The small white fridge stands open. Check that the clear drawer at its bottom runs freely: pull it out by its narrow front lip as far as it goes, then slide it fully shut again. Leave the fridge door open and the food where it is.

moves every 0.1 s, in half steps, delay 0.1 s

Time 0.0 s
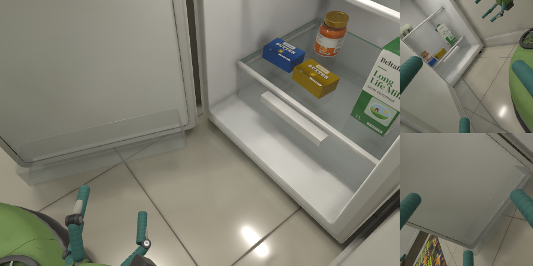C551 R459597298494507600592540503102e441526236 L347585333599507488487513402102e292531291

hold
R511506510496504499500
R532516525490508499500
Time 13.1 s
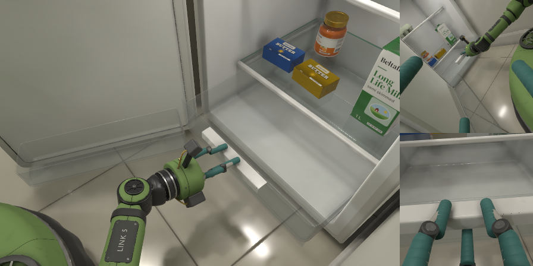C551 R508641347581524553558452434039e457606250 L347585333599507488487513402102e264594276

R599498571
R602498574
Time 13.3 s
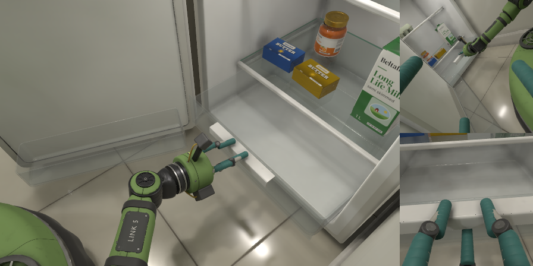C551 R514641352581524553558452434039e460606255 L347585333599507488487513402102e264594276

R602498574
R599498571
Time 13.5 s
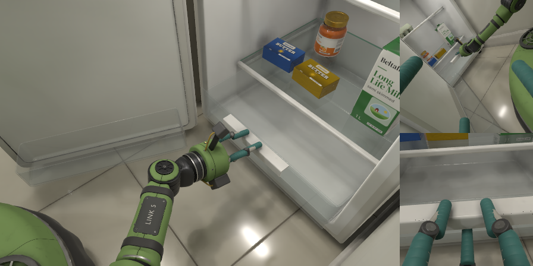C551 R523641359581524553558452434039e463605263 L347585333599507488487513402102e264594276

R590498566
R578498558
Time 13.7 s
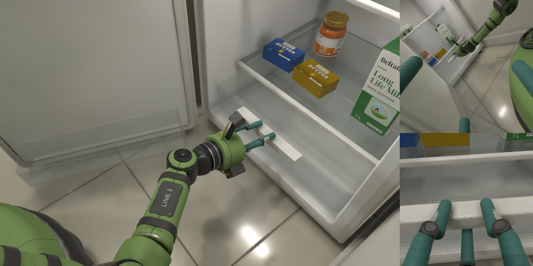C551 R532641365581524553558452434039e465603272 L347585333599507488487513402102e264594276

R564498547
R552498539
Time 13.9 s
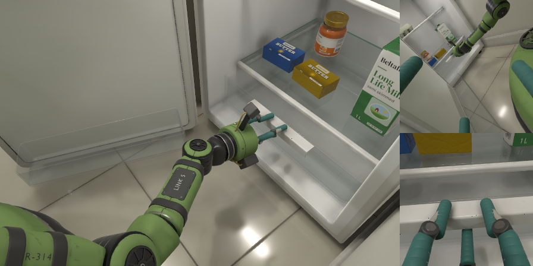C551 R539641370581524553558452434039e467601280 L347585333599507488487513402102e264594276

R541498529
R530498523
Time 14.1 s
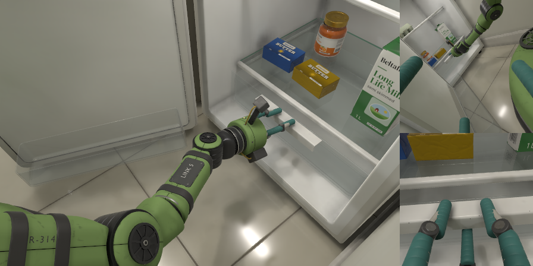C551 R544641374581524553558452434039e467599287 L347585333599507488487513402102e264594276

R520498515
R512498508
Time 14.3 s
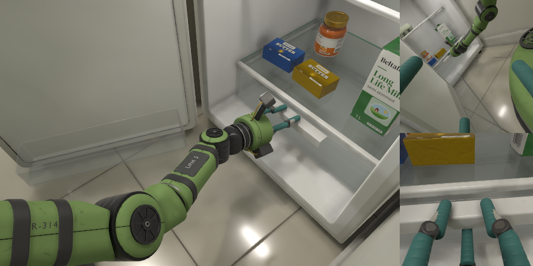C551 R547641376581524553558452434039e468597292 L347585333599507488487513402102e264594276

hold
hold
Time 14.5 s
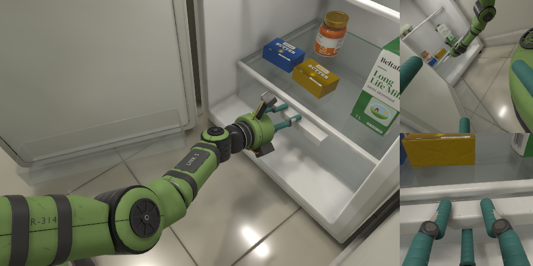C551 R547641377581525553558452434039e468596293 L347585333599507488487513402102e264594276

hold
R510498508499500502537
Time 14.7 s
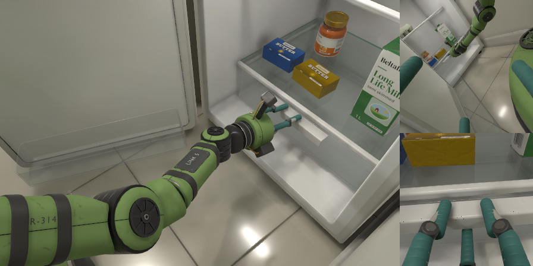C551 R547641377581525553558452434039e468596293 L347585333599507488487513402102e264594276

hold
hold
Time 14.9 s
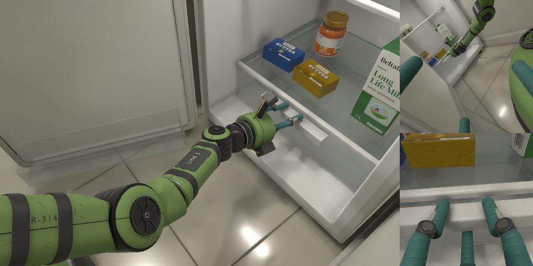C551 R549640377581525553558452434052e468596294 L347585333599507488487513402102e264594276

hold
R496502499
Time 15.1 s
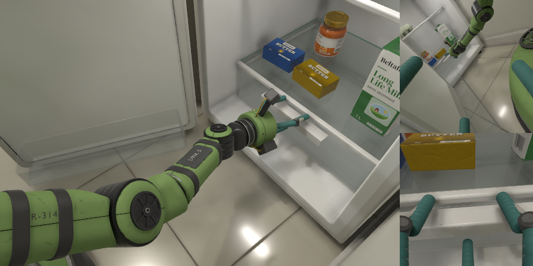C551 R549640378581525553558452434076e468595295 L347585333599507488487513402102e264594276

R484494490
R471486480499500502500
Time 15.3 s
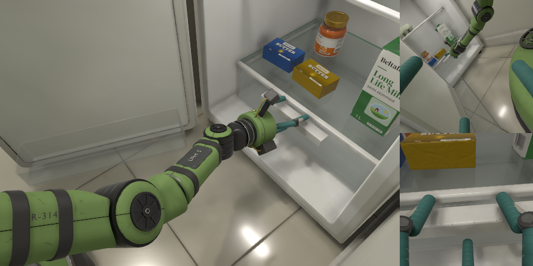C551 R549640378581525553558452434076e468595295 L347585333599507488487513402102e264594276

R456472466497502508500
R446458459497504516500
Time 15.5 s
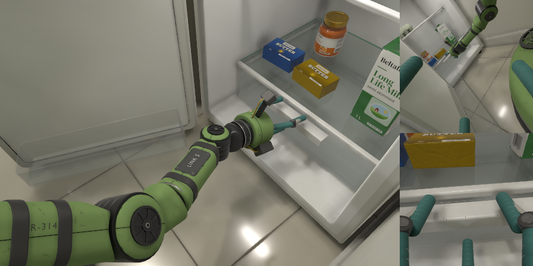C551 R546639376581526553558452434076e468597291 L347585333599507488487513402102e264594276

R443440456494506525500
R441430455493506534500
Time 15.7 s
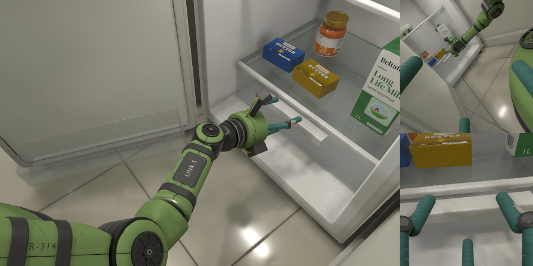C551 R541635372580531551560454434076e469599282 L347585333599507488487513402102e264594276

R450422460492506535500e539472439
R459424465492508535500
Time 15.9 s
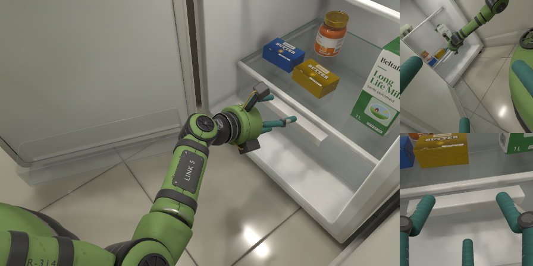C551 R536629368578540549563459434076e473598274 L347585333599507488487513402102e264594276

R471432473494506532500
R479444480493506527500
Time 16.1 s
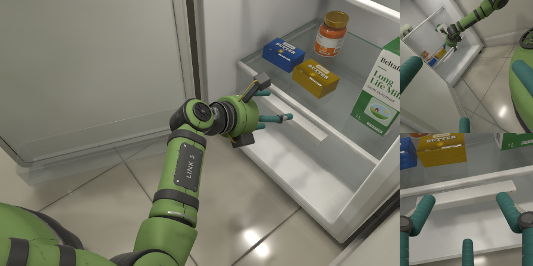C551 R533622365574549546565464433076e476595270 L347585333599507488487513402102e264594276

R489464488496504518500
R496482494
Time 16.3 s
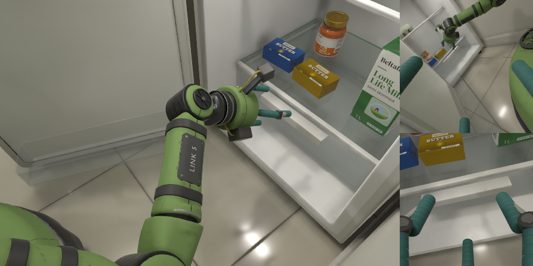C551 R531617363570555544567468433076e479592269 L347585333599507488487513402102e264594276

hold
hold
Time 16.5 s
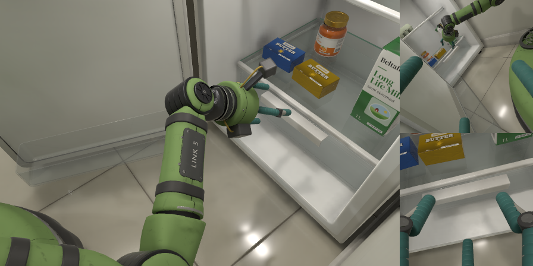C551 R531616363570557544567470433076e480591269 L347585333599507488487513402102e264594276

hold
hold
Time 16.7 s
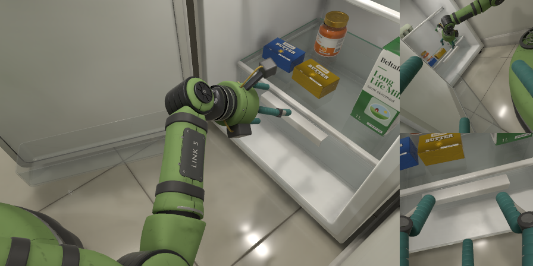C551 R531616363570557544567470433076e480591269 L347585333599507488487513402102e264594276

hold
hold
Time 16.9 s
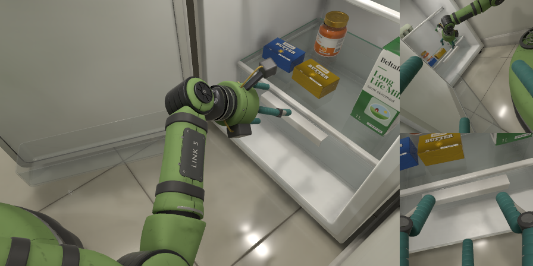C551 R531616363570557544567470432076e480591269 L347585333599507488487513402102e264594276

hold
hold
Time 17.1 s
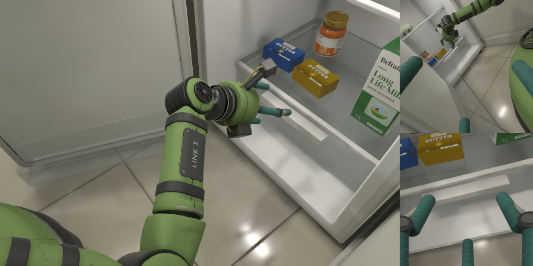C551 R531616363570557544567470432076e480591269 L347585333599507488487513402102e264594276

hold
hold
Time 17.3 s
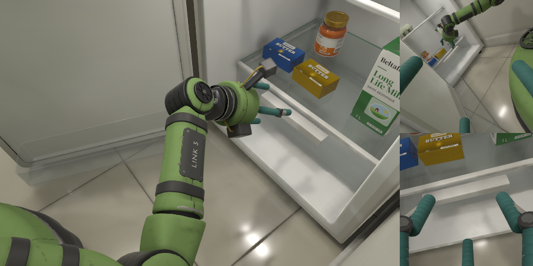C551 R531616363570557544567470432076e480591269 L347585333599507488487513402102e264594276

done
